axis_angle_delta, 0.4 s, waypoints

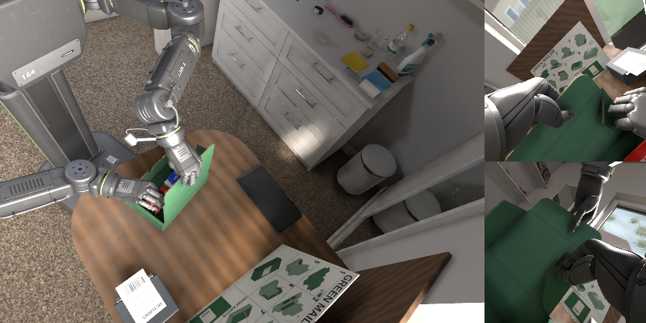R 582 -82 155, 68 30 -67, 61 26 75, 0, tips 11 36 104, 19 42 106, 4 42 105, -10 43 103, -23 44 92. L 618 -36 242, 14 -3 -99, -97 22 -15, 0, tips 13 -33 103, 17 -43 106, 6 -41 103, -10 -38 102, -23 -40 92. Base. Camera 787 -272 888, -11 51 -86, 81 55 22

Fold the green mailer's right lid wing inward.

right position: 2.1 1.2 -0.2; rotation: -0.06 0.03 -1.00 13.0; gripper: 0.0; thumb: 0.1 0.3 -0.2; index: -0.1 -0.1 0.0; middle: -0.1 -0.1 -0.1; ring: 0.0 0.1 0.0; little: 0.0 0.0 0.0
left position: 0.0 0.0 -0.6; rotation: 0.20 0.96 -0.20 0.2; gripper: 0.1; thumb: 0.1 -2.8 -1.5; index: -0.2 2.2 -1.2; middle: -0.2 0.6 -0.3; ring: 0.1 0.3 -0.1; little: 0.0 0.0 0.0
base: 0.0 0.0 0.0
